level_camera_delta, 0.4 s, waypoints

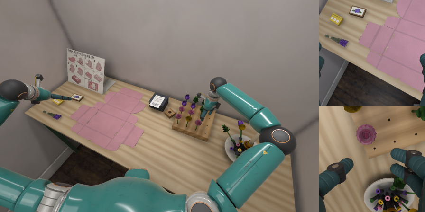R 252 676 495, -1 100 1, 65 0 76, 49, tips 0 -34 145, 12 33 147, -12 33 146. L -539 513 502, -18 77 62, 97 23 -1, 126, tips 0 75 145, 12 -74 147, -12 -74 147. Base. Camera 898, -1 76 64, 100 2 0

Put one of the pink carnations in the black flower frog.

R475505505498498499500t500500500i500500500m500500500 L500498500498500500500 B500500500
